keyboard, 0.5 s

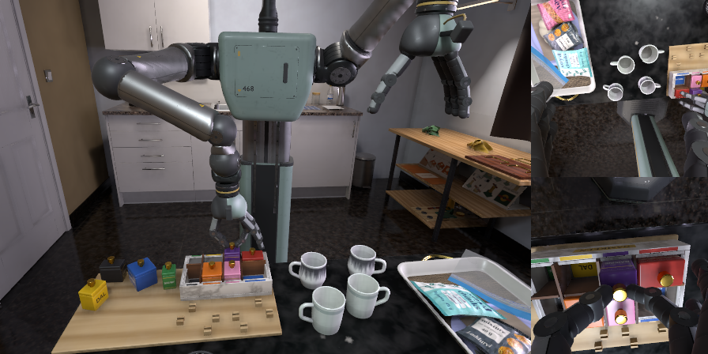R -81 460 704, 5 100 0, 99 -5 12, 11, tips 0 -15 145, 23 79 145, 0 14 146, -23 78 145. L 276 67 558, 0 100 0, -100 0 4, 126, tips 0 76 145, 23 -74 147, 0 -74 147, -23 -74 147. Base. Camera 1322, 1 35 94, 100 -2 0

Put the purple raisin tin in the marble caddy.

R> d1 f12 x11
